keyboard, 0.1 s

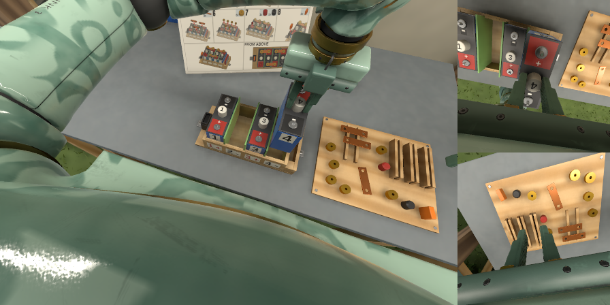R 450 326 113, 0 100 0, -95 0 31, 22. L 142 298 230, 0 100 -1, 95 0 -32, 23. Base. Head 19 68. Camera 498, 0 92 38, 100 0 0

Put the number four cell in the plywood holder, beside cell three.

L> f3 x23
